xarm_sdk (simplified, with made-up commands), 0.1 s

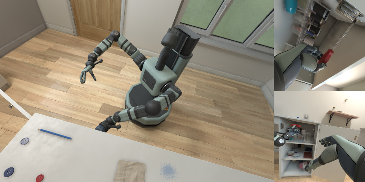R 549 -181 634, 11 79 -60, 88 20 43, 81, tips 13 -10 103, 18 89 104, 3 90 105, -11 90 102. L 704 209 684, 46 4 89, -78 -46 42, 17, tips 10 -24 104, 21 -52 105, 5 -53 105, -8 -32 49. Camera 716 444 1333, -46 -43 -78, -80 57 17
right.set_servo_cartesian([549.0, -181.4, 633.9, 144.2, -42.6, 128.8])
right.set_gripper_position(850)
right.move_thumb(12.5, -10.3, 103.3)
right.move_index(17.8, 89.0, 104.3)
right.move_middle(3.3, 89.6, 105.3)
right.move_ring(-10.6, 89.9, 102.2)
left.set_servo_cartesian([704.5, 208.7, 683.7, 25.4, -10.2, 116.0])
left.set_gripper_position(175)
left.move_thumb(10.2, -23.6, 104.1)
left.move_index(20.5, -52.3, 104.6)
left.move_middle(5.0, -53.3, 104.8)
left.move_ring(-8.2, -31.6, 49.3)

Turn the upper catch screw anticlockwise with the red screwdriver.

right.set_servo_cartesian([549.2, -180.9, 633.8, 144.2, -42.4, 128.8])
left.set_servo_cartesian([707.5, 210.0, 685.3, 39.4, -7.6, 115.3])
left.set_gripper_position(17)
left.move_thumb(14.8, -55.4, 89.9)
left.move_index(17.7, -37.3, 98.7)
left.move_middle(4.3, -37.2, 97.0)
left.move_ring(-8.2, -31.5, 49.3)
